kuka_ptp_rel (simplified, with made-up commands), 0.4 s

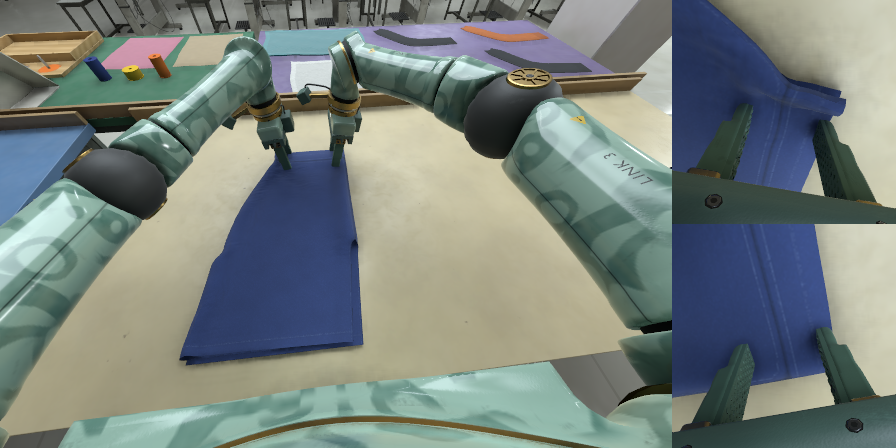R joints 103 4 -99 42 -106 93 -81, 667 -51 27, -1 14 -99, 100 0 -1, 50. L joints 89 5 -60 46 103 -114 -17, 669 74 26, 0 -14 -99, 100 0 0, 49. Torso joints 202. Base. Head -6 57. Camera 199 -7 420, 54 -5 -84, -10 -99 0

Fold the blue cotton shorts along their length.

R: PTP_REL {A1 -0.69, A2 -0.31, A3 -0.02, A4 -0.58, A5 -0.05, A6 -0.62, A7 -0.02}
L: PTP_REL {A1 -0.55, A2 -0.24, A3 -0.08, A4 -0.43, A5 -0.86, A6 0.96, A7 -0.75}
